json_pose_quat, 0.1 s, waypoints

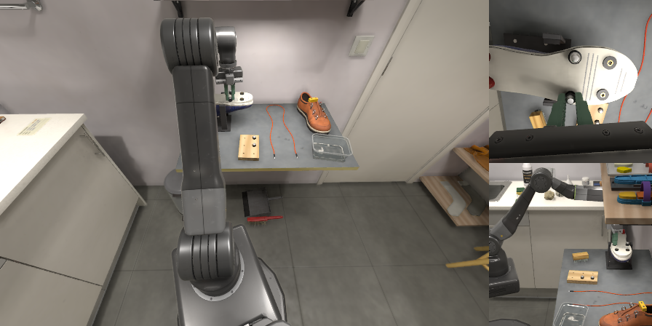R 653 -251 171, 0 0 -100, -18 -98 0, 15. Camera -95 -29 608, 61 -24 -75, -36 -93 0
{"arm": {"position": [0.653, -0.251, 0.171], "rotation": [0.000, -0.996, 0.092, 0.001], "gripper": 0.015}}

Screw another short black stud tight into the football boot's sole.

{"arm": {"rotation": [0.000, -0.947, 0.322, 0.001], "gripper": 0.000}}
